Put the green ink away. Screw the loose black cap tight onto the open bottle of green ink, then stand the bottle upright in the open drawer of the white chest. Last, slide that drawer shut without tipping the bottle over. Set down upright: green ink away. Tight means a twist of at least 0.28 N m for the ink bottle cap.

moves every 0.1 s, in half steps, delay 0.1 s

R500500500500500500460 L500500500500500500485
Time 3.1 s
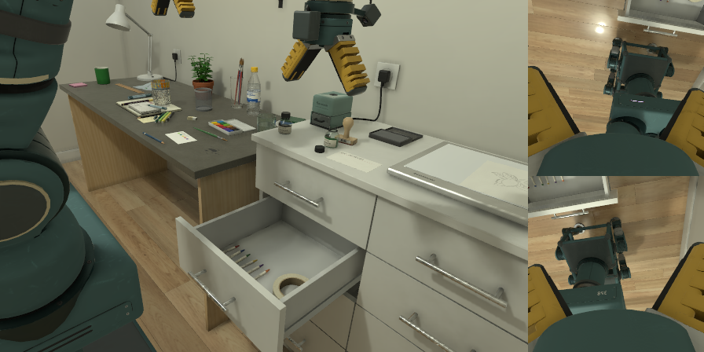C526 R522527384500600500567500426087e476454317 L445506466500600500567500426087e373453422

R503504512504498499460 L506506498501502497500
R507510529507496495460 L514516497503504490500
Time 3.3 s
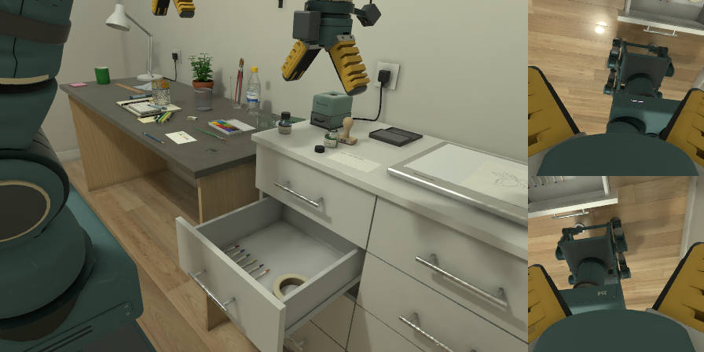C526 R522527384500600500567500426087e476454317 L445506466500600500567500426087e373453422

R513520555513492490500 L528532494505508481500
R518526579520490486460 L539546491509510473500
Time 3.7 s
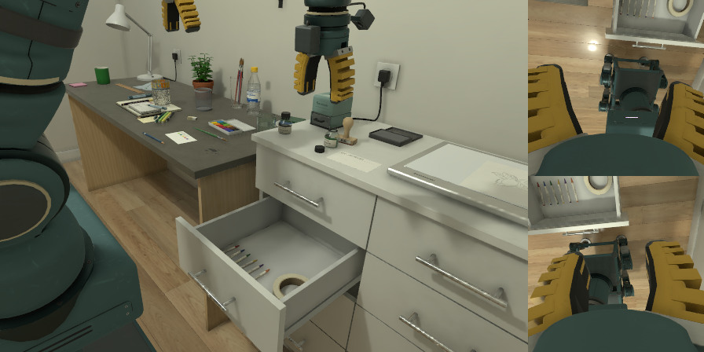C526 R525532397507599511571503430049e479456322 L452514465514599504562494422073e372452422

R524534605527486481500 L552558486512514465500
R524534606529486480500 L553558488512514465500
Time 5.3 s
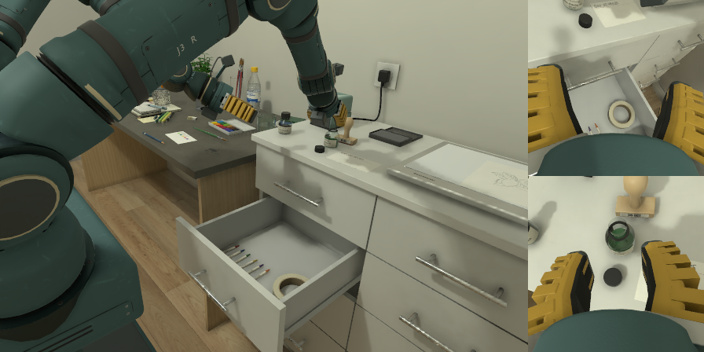C526 R543565472531565570591500459044e496490371 L492559455589545506514485402073e385480458

R502500499
hold
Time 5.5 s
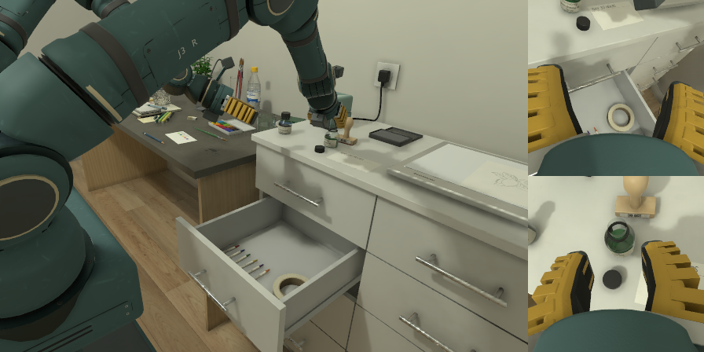C526 R543566472532564570591500459044e496491372 L492559455590544506514485402073e385483460

hold
R505504507
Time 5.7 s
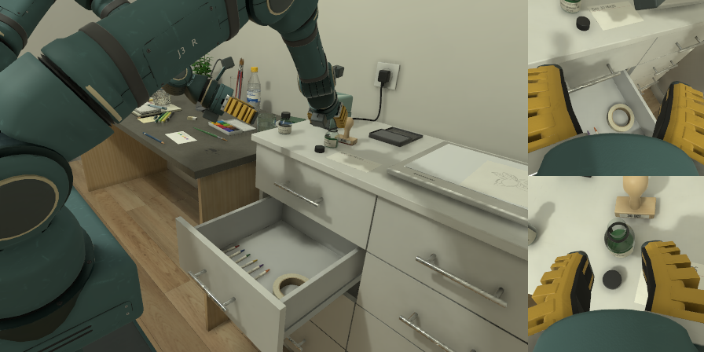C526 R543566472532564570591500459044e496491372 L492559455590544506514485402073e385483460

R509510518
R516520530
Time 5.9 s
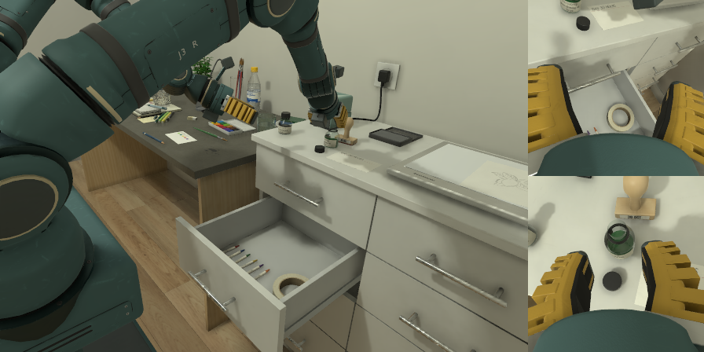C526 R543566473532564570591500459044e496492373 L492559454590544506514485402073e385483460

R522526541
R523526543
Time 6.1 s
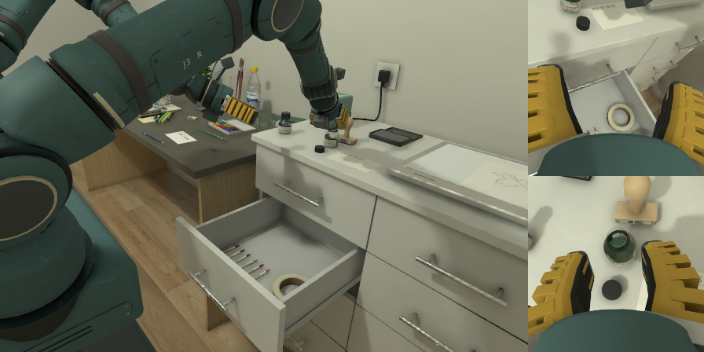C526 R545568476532565570591500459044e498496374 L492559455590544506514485402073e385483460

R518520536
R513514527
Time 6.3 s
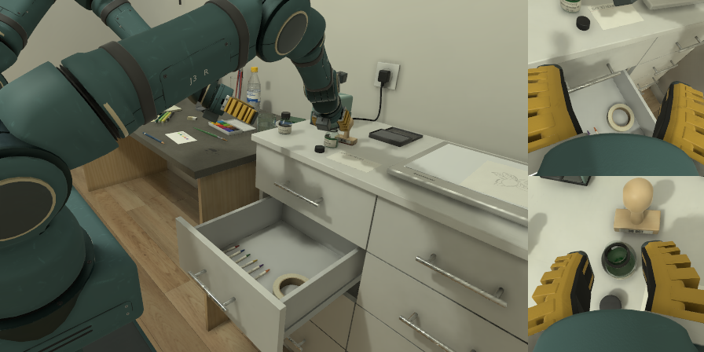C526 R548571481531565570591500459044e500503376 L492560455590544506514485402073e385483460

R511510522 L500500500
R508508514
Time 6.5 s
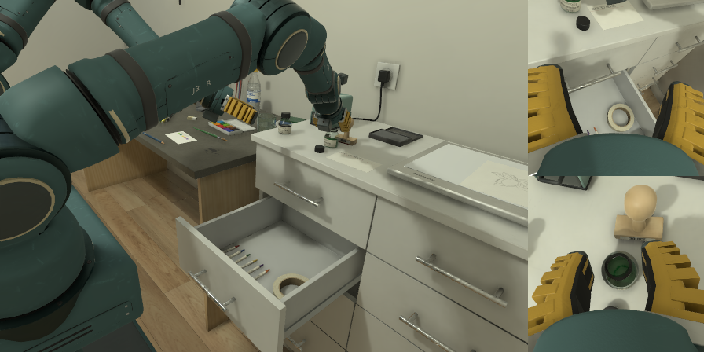C526 R549572483532565570591500459044e500508378 L492559454590544506514485402073e385482460

hold
R501500502
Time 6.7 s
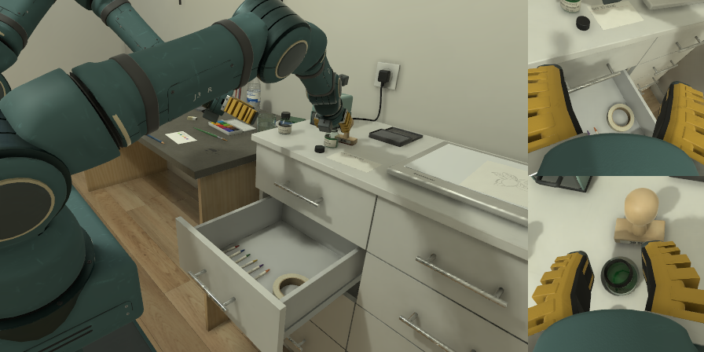C526 R549573485532565570591500459044e501510379 L492560455590544506514485402073e385483460

R498500501500500500460
R500500500500500500460
R500500500500500500460
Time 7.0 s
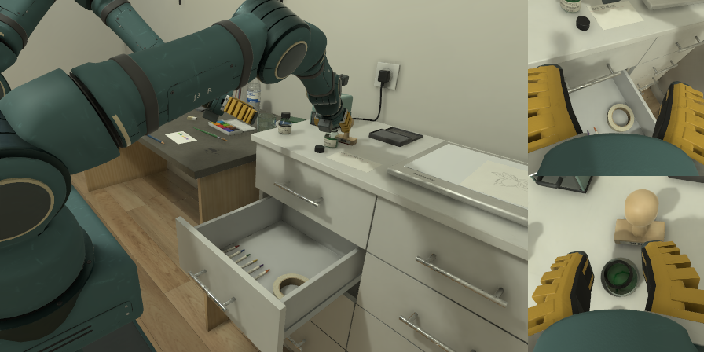C526 R549573485532564570591500459044e501511380 L492559454590544506514485402073e385483460

hold
R500500500500500500466
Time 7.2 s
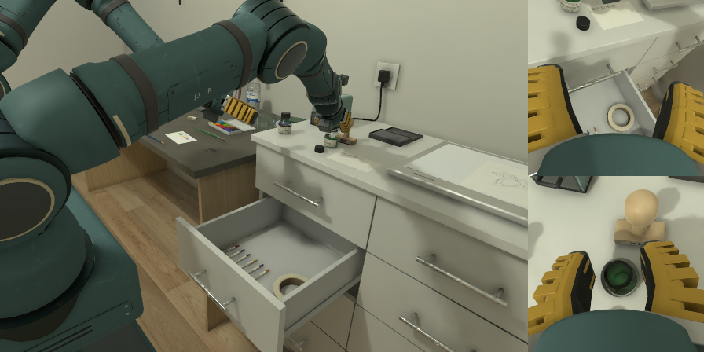C526 R549573485532564570591500459035e501511379 L492560455590544506514485402073e385483460

hold
hold
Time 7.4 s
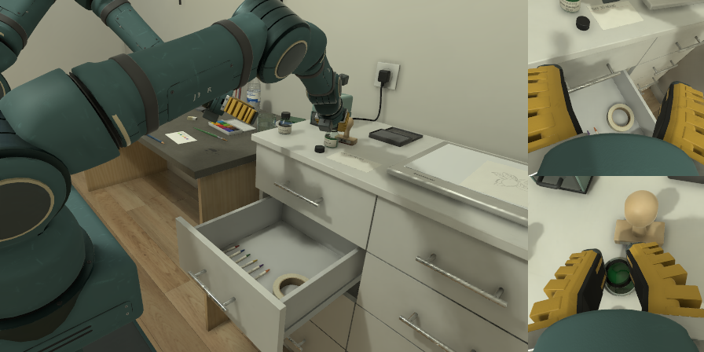C526 R549573485532564570591500458019e501511379 L492559454590544506514485402073e385483460

hold
hold
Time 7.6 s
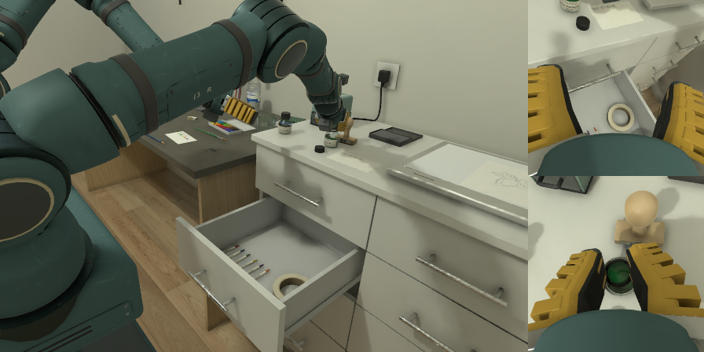C526 R549572485532564570591500459018e501510379 L492559454590544506514485402073e385483460

hold
R500488500 L510512498502502495500
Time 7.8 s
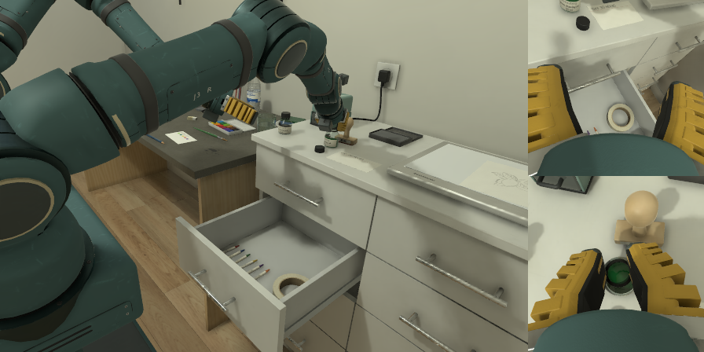C526 R549572485532564570591500459018e501510379 L492559454590544506514485402073e385483460

R497474497 L521524494506506487500
R482466481500494500500 L533540491508510477500
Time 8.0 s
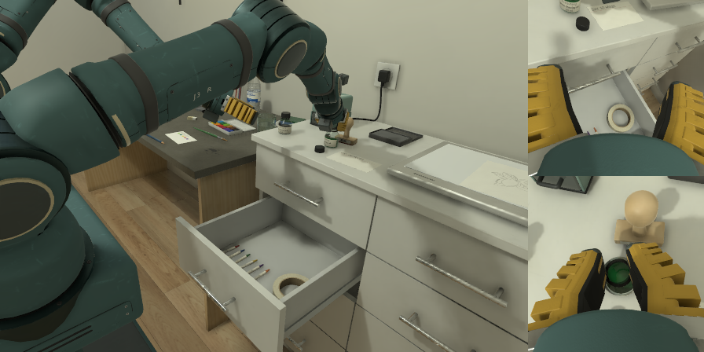C526 R549572485532564570591500459018e501510379 L493560454590543506513486402073e385484461

R464472458500488500500 L542548488510512470500
R450482438500484500500 L549556487510514466500
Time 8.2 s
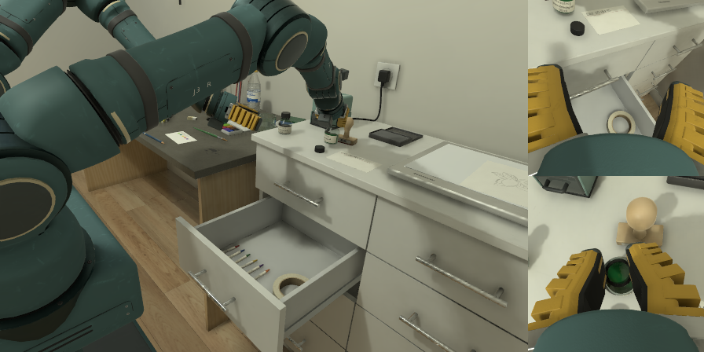C526 R548569483531564570592500460018e501506377 L496564453593536503508488401073e388491465

R443492430500480500500 L551558487510514466500
R437496428500478500500 L549558487510514466500
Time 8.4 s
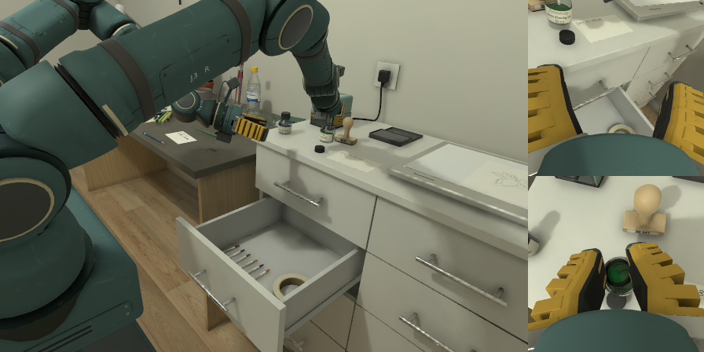C526 R543566477527564572594500465018e501498372 L501569452597525500502491400073e391504471

R437496426500478500500 L546554486511514468500
R437498428500480500500 L535542491508510476500
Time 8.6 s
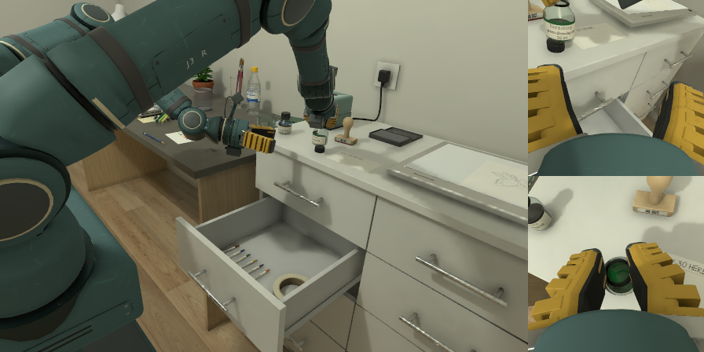C526 R537566470522564574596500472018e501492366 L506576451599513496497494400073e393519475

R436498429500480500500 L523530493506506483500
R437502437498480501500 L511514496503504490500
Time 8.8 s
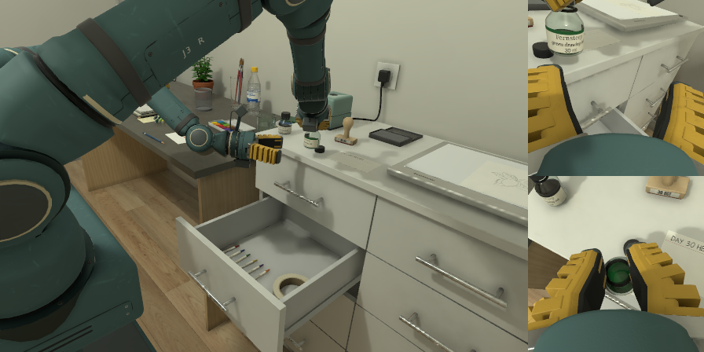C526 R531566462517564575598500478018e501486360 L510581450600504492492498400073e396531476

R440508446498482501500
R446516465501486502500
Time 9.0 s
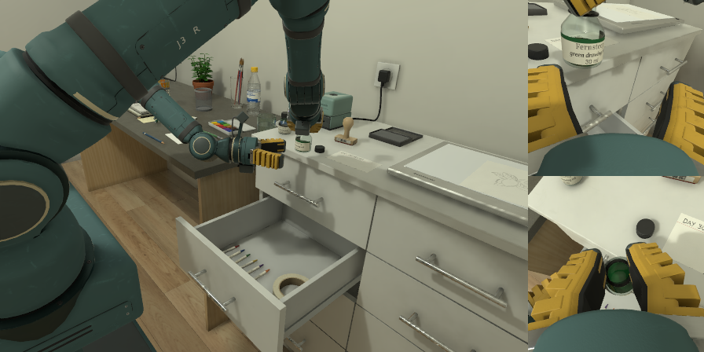C526 R524566456512564576599499485018e501483354 L512582449600500491491500400073e397535476

R451520480
R462520491e463478532
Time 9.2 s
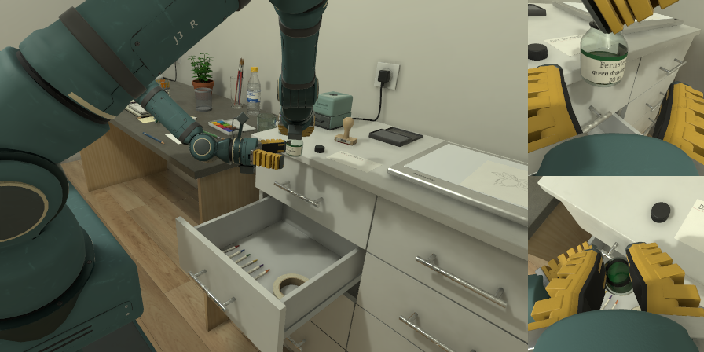C526 R520566452509564576599500489017e501481352 L512582449600500490490500400073e397535476

R471516498e464482534
R483510500e480492521 L500500500
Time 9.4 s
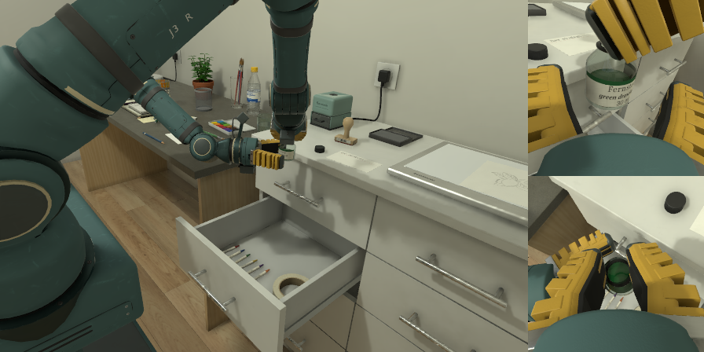C526 R514569450507564577600500491017e498479354 L512582449600500490490500400073e397535476

Re494498507
hold
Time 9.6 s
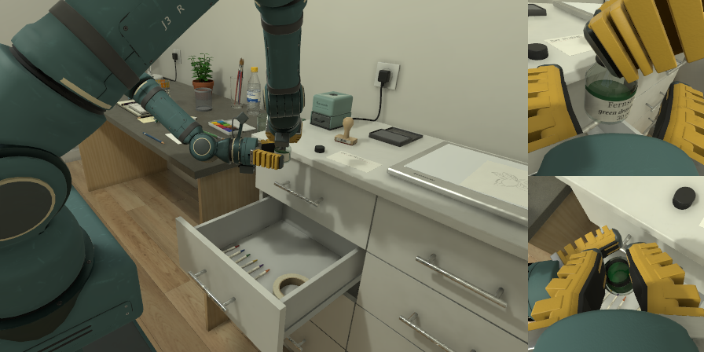C526 R512571451507564577600500491017e495478357 L512582449600500490490500400073e397535476

hold
hold
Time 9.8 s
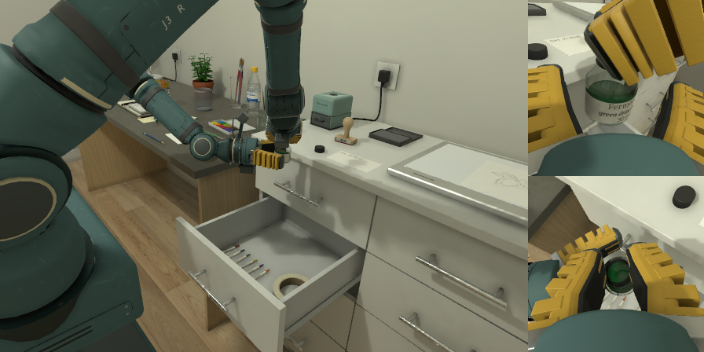C526 R512571450507564576600500491017e495478357 L512582449600500490490500400073e397535476

hold
L501500504
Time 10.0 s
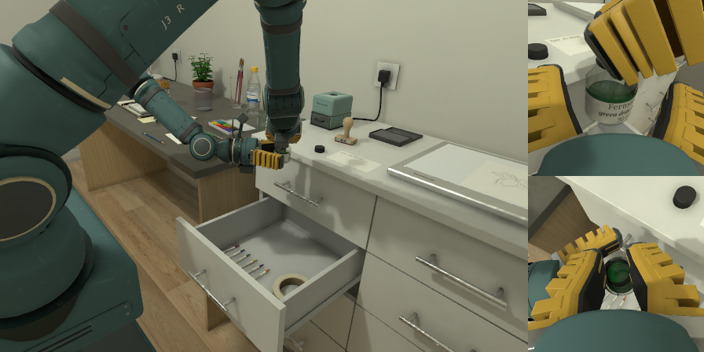C526 R512571451507564576600500491017e495478357 L512582449600500490490500400073e397535476

L501500508500500500460
L501500508500500500460
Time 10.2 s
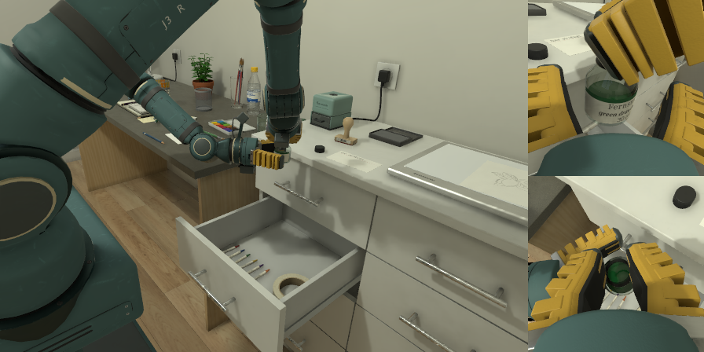C526 R512571451507564576600500491017e495478357 L512582449600500490490500400073e397535476

L499500503500500500460
hold
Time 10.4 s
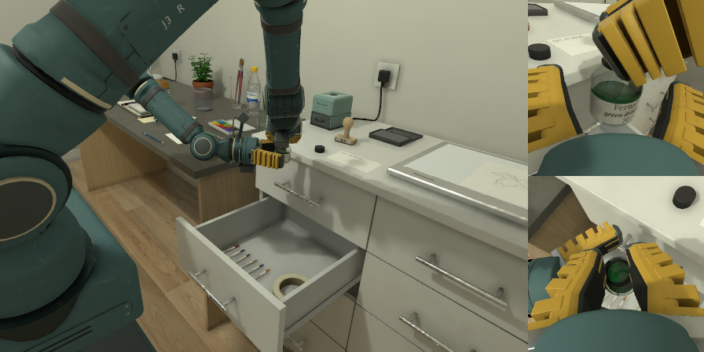C526 R512571451507564576600500491017e495478357 L512582450600500490490500400073e397535476

L500500500500500500460
L500500500500500500460
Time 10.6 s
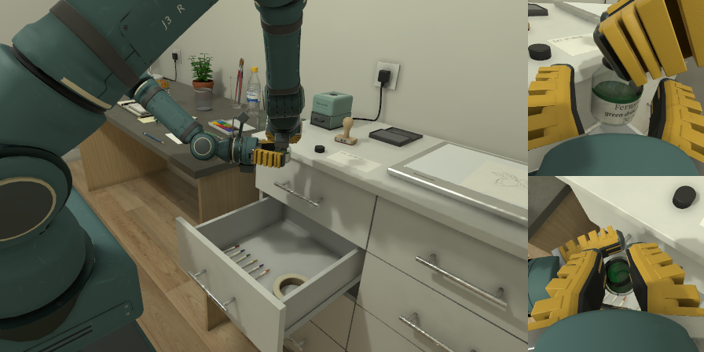C526 R512571451507564576600500491017e495478357 L512582450600500490490500400051e396535476

L502500499500500500490
L502500499500500500490
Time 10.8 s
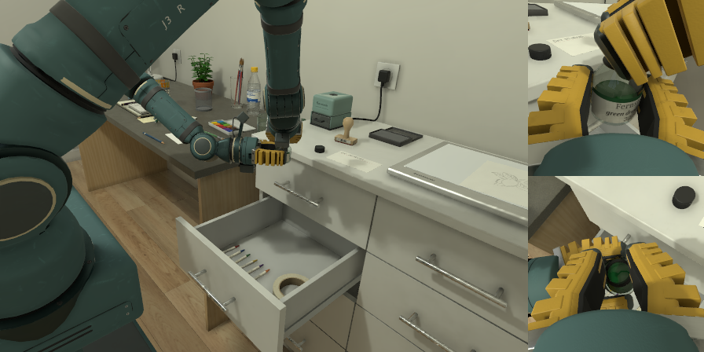C526 R512571450507564576600500491018e495478357 L512582450600500490490500400038e396535476

L502500499500500500490
L500500500500500500490
